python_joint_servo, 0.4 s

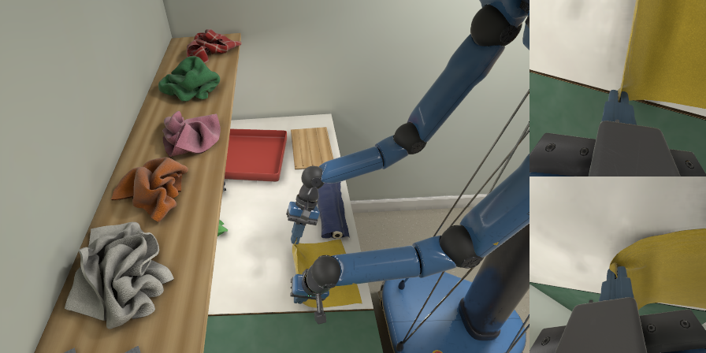R joints -13 23 60 20 -61 93, 618 -23 827, 30 38 -88, -95 1 -32, 2. L joints 3 19 67 15 -69 -98, 619 191 828, 31 -22 -92, -95 -1 -32, 2. Torso joints 758. Base. Camera 630 775 1855, 6 -73 -68, -100 -1 -8
right.servo_j([-0.225, 0.396, 1.043, 0.352, -1.062, 1.624])
right.gripper.move(0.002)
left.servo_j([0.054, 0.337, 1.168, 0.261, -1.202, -1.714])
left.gripper.move(0.002)
torso.move(0.758)
base.move(0.000, 0.000, 0.000)

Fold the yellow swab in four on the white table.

right.servo_j([-0.224, 0.412, 1.012, 0.355, -1.053, 1.620])
right.gripper.move(0.000)
left.servo_j([0.054, 0.359, 1.136, 0.260, -1.205, -1.713])
left.gripper.move(0.000)
